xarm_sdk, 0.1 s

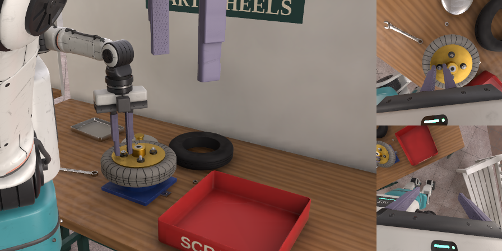R 280 -276 492, 0 0 -100, 0 -100 0, 128. L 359 244 117, 0 0 -100, 99 -11 0, 22. Base. Camera 53 -747 620, 41 82 -39, 90 -44 1
right.set_servo_cartesian([280.1, -276.3, 492.2, -180.0, 0.0, -0.1])
right.set_gripper_position(850)
left.set_servo_cartesian([358.6, 243.7, 117.4, 179.9, -0.1, 83.5])
left.set_gripper_position(144)
base.move(0.0, 0.0, 0.0)

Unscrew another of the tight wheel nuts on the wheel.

right.set_servo_cartesian([279.9, -276.8, 492.2, -180.0, 0.0, -0.1])
left.set_servo_cartesian([358.8, 243.9, 118.3, 179.8, -0.1, 82.7])
left.set_gripper_position(161)
base.move(0.1, 0.0, 0.0)
